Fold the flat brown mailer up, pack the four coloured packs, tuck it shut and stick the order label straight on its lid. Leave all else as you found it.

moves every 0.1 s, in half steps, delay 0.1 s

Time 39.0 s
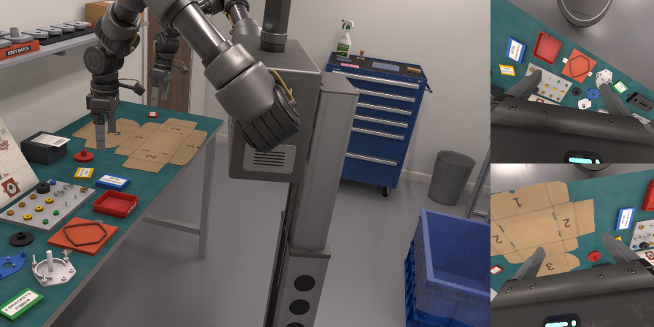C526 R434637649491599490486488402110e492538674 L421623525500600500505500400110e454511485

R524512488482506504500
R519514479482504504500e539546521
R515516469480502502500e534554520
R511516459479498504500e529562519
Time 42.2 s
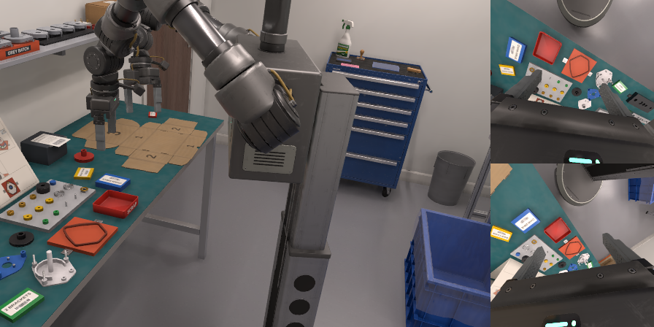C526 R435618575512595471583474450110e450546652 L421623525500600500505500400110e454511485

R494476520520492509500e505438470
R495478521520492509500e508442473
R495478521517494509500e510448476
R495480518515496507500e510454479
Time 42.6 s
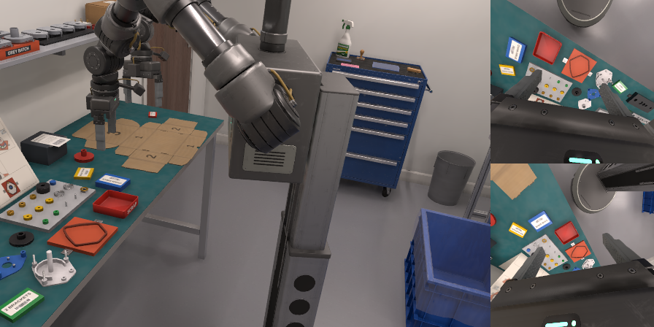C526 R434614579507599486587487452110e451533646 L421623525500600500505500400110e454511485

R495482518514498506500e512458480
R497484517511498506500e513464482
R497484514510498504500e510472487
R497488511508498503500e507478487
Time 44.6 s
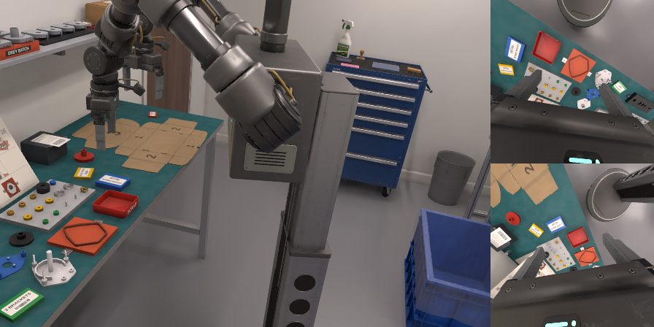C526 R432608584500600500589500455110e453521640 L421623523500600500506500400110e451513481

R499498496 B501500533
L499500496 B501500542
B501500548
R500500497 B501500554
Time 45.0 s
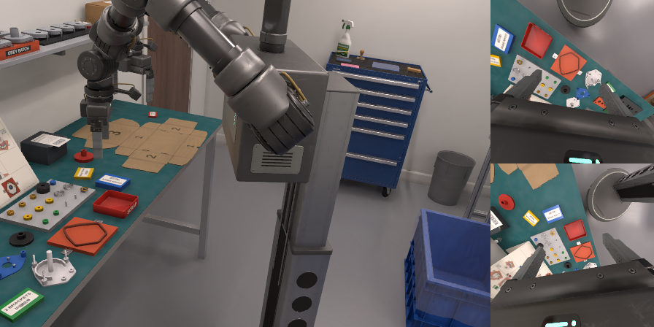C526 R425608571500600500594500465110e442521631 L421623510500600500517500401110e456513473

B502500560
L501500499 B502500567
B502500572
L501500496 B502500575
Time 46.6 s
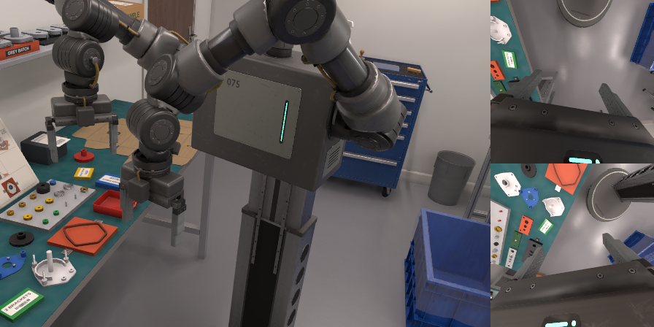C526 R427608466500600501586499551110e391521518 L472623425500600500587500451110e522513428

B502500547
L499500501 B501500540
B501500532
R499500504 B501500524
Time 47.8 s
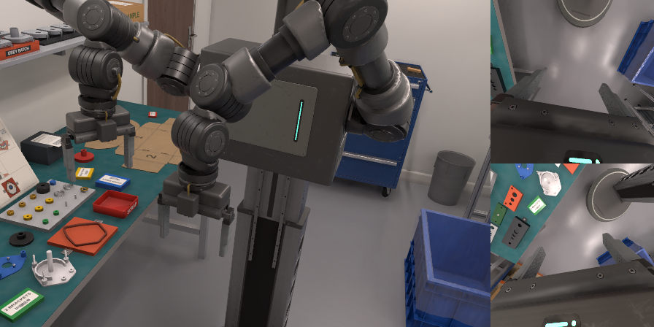C526 R440608455500600501576499565110e396521495 L491623422500600500594500467110e542513433

B462500495
L500498503 B457501495
B453501494
B449501496
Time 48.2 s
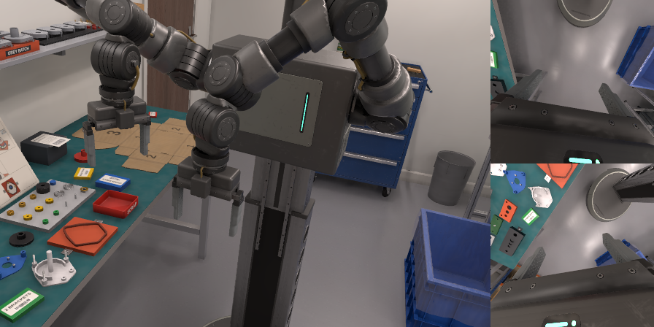C526 R444608473500600501577499564110e401521512 L495623439500600500594500465110e546513448

B444500496
B440500495
B436501493
B433501492
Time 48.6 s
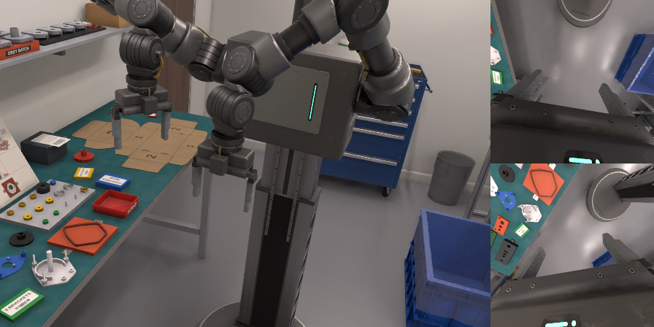C526 R452608498500600501578499563110e409521537 L503623463500600500593500464110e553513470

B431501494
B430500494
B429500494
B428501492
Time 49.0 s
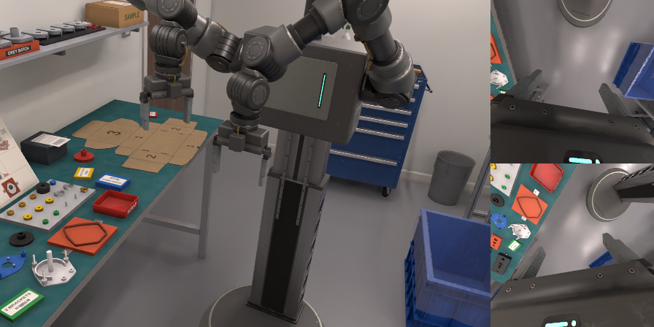C526 R462608529500600500579500561110e420521568 L512623493500600500592500462110e562513498

B428501491
B427501493
B427500494
B430500494
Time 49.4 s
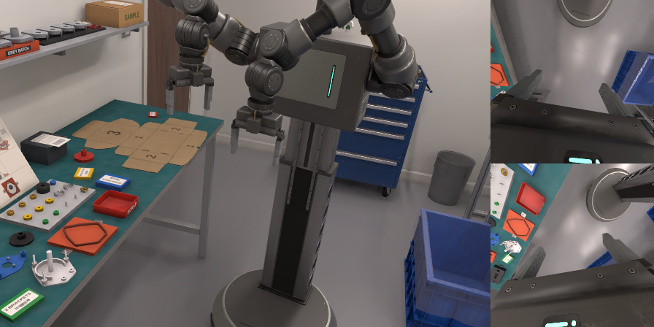C526 R473608561500600500581500559110e432521601 L522623524500600500591500459110e573513527

B432500493
B434501492
R497502497500500500500 B436501492
B441500494
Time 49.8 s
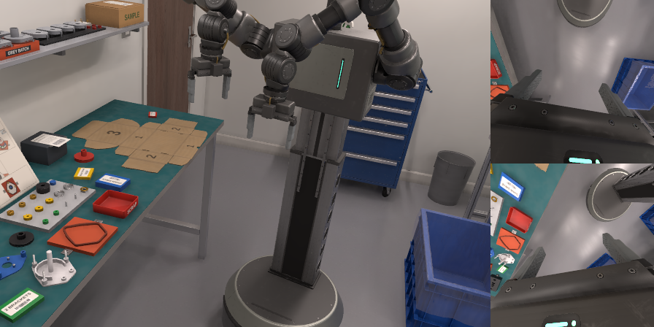C526 R484608590500600500582500557110e444521632 L532623552500600500590500457110e583513555

B444500496
R501500496 B447500494
B452500494
B457500495
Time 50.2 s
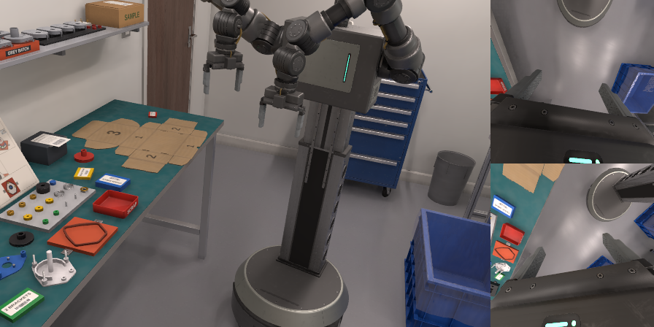C526 R494608614500600500583500556110e454521657 L541623575500600500590500456110e592513578

B462500496
B468500496
B474500497
B480500498
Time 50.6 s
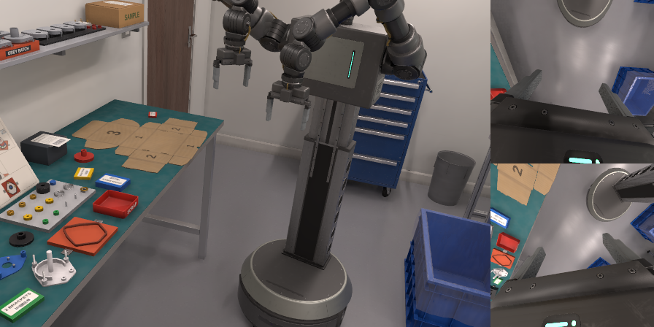C526 R500608629500600500584500555110e462521674 L547623590500600500589500455110e598513593

B486500499
B492500499
B497500498
B502500494
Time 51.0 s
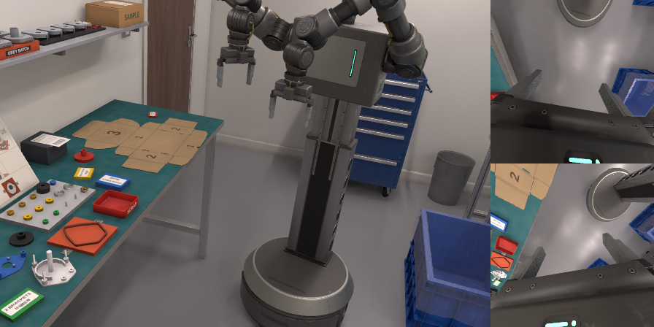C526 R502608634500600500584500554110e464521680 L549623595500600500589500455110e601513599

B504500486
B506500478
B508500470
R499500504 B511500462
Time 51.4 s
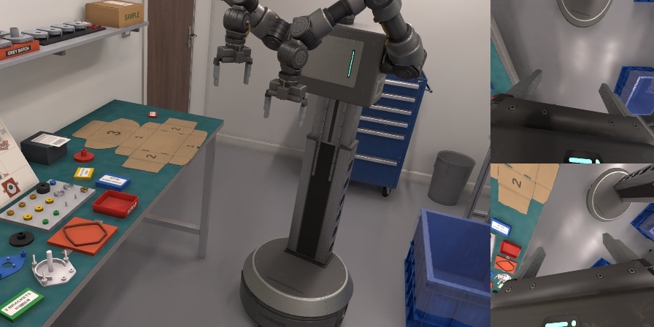C526 R498608637500600500586500550110e463521685 L543623595500600500587500450110e597513598

L497500503 B512500455
B514500448
B516499442
B518499436
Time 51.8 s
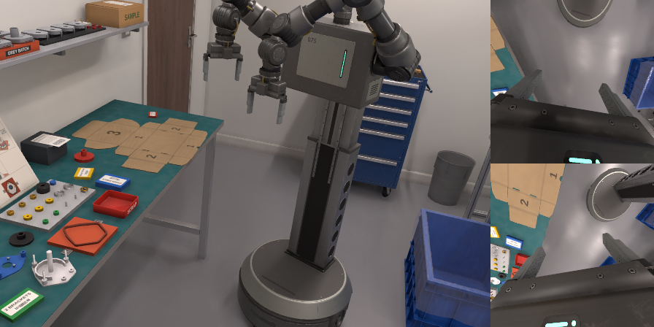C526 R489608649500600500593500537110e461521699 L527623601500600500579500439110e582513596

R499500501 B518499432
L499500501 B519499427
R500498503 B521499423
B522498421
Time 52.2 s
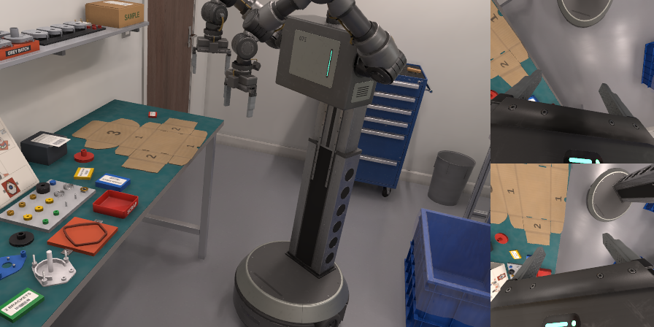C526 R477608667500600500599500517110e461521722 L504623613500600500564500423110e557513596

B522498418
B522498419
R501500501 B523498418
L501498501 B522498418
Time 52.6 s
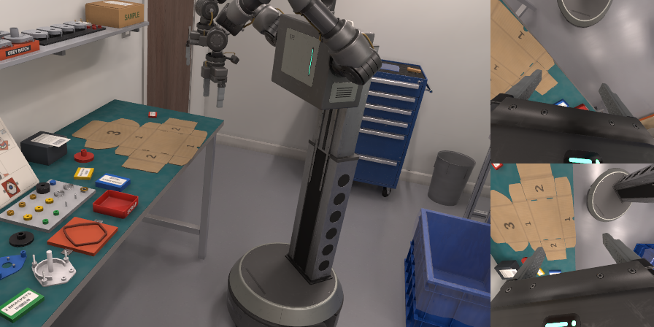C526 R469608692500600500600500492110e467521748 L482623632500600500543500410110e530513602

R501500501 B522498420
B521498423
B521498424
B520498428
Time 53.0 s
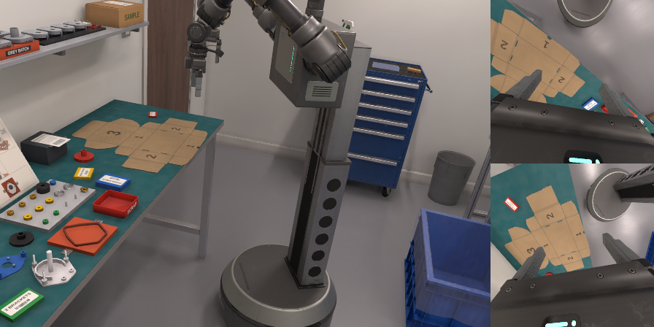C526 R467608717500600500595500468110e479521773 L465623656500600500520500402110e504513616

B519498433
B517499438
B515499443
B514499449
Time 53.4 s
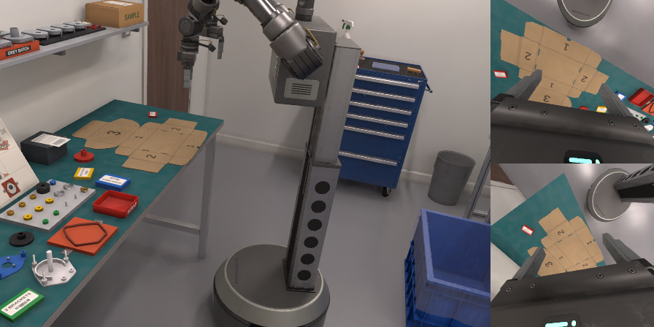C526 R471608738500600500586500450110e494521791 L456623679500600500500500400110e486513632

B512499456
R500500497 L500500497 B510499463
B508499470
L501500496 B506499478
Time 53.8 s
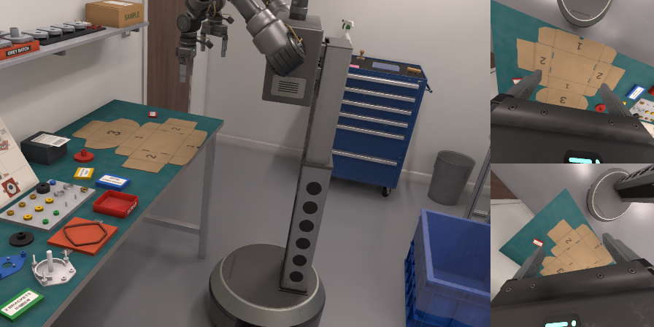C526 R475608751500600500579500439110e506521801 L453623693500600500487500401110e476513644

R500498497 L501498496 B504499486
R499498496 L501498496 B501499494
hold
hold
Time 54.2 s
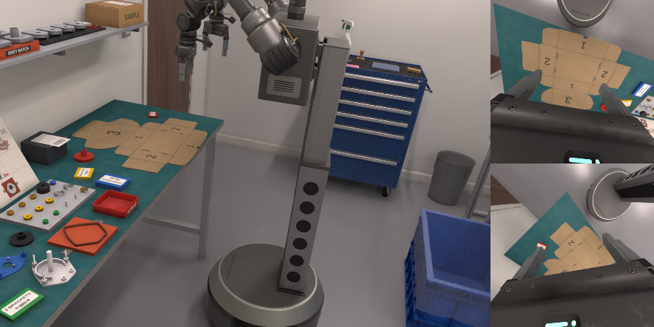C526 R476608754500600500577500436110e509521803 L452623697500600500484500401110e472513648

hold
R501500501
hold
hold
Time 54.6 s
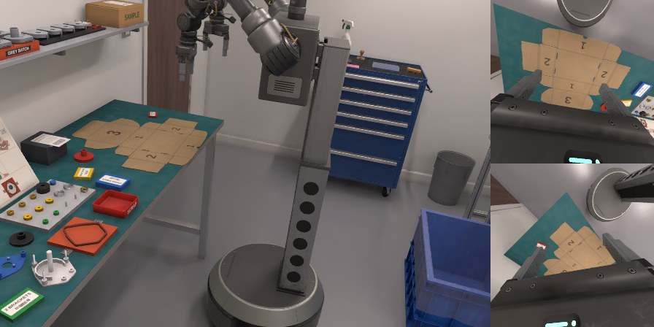C526 R476608753500600500577500436110e509521803 L452623697500600500483500401110e473513648

hold
hold
R466532491499468501460 L476518481501462499460e455532468 B500500500
R430566485497434500460 L453538462501422499460e422562442
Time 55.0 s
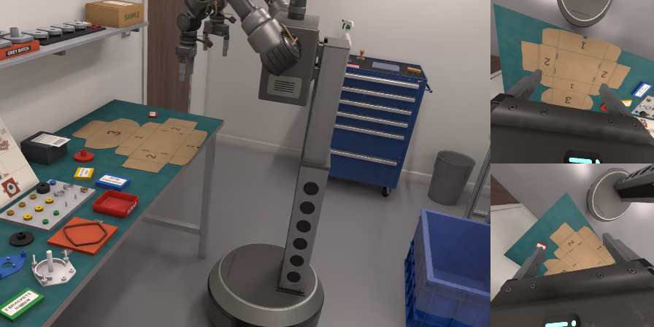C526 R476608753500600500578500438110e510521803 L452623697500600500485500401110e473513648

R406586480497416500460 L434552452503402497460e419570436
R400586477497416503460 L430552451503402497500e432570441
R407586478496414504460 L436550451501402499460e440570441
R417584480497414506469 L446546452501402499465
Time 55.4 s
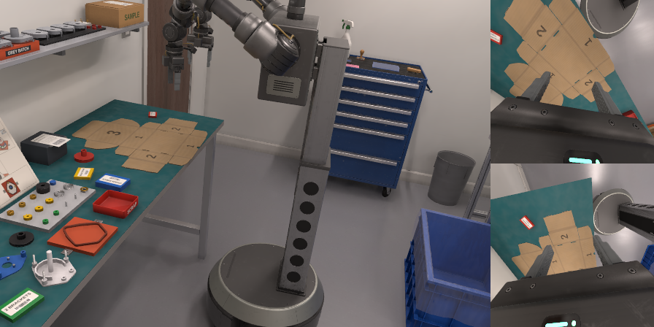C526 R457625749501600497599499490070e495530797 L439633687501600502551501414073e458526637

R418580481497416506500 L447544454501404499500
R414582480497416506500e440550447 L443544455501404499500
R407586481497416506500e443564449 L439548454501402496500
R406586480497416508500e446570447 L437550452501402496500
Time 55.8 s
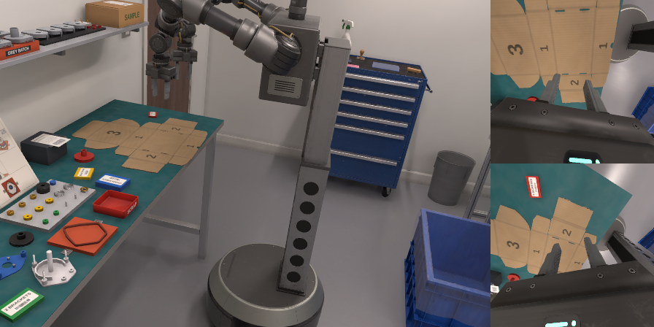C526 R441642745500600495588502547045e482542788 L428642678501600504594501466045e449539626

R408584480497416508500e450580445 L440548452501404496500
R411582480497416508500e453582437 L443546455501404496500
R414582480497416508500e457586430 L443546455501402496500
R417578480498420510500e463588427 L441546454500402494500
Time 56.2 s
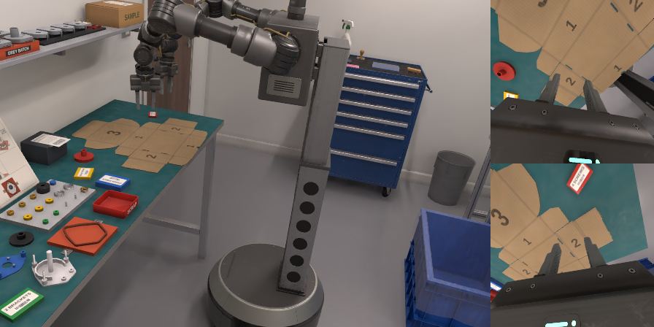C526 R422659741500600493547507588045e471557776 L416652669501600506594497534045e444551618

R445550486498448507500 L441548454502404493500
R477520494 L440546455502406493500
L450542459500416494500
L460532467500428497500
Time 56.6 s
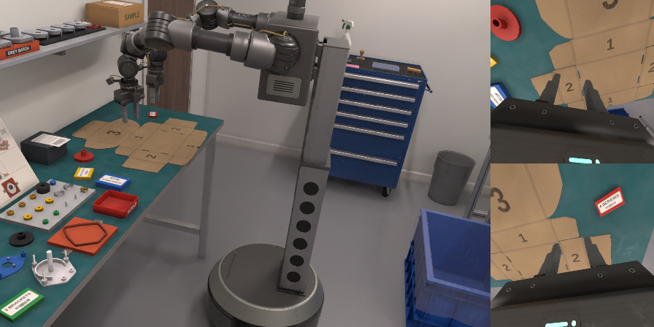C526 R413668739499600491518509598045e466569765 L403662659502600508552492585045e442564614

R501498501 L469524477500446497500
L478518483500462497500
L487510493
L494502497500494500500
